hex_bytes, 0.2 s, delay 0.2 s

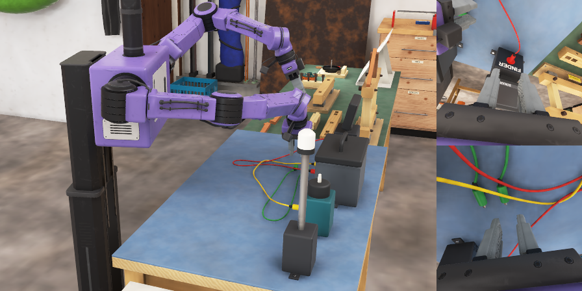R 273 706 1783, 10 94 32, -95 0 30, 26. L 293 528 1898, 43 90 -5, 11 0 99, 32. Base. Camera 1610, 0 36 93, 100 0 0

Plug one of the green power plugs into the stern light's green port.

8FC7FB7C7800800800B7D800800800800800800A89800800800
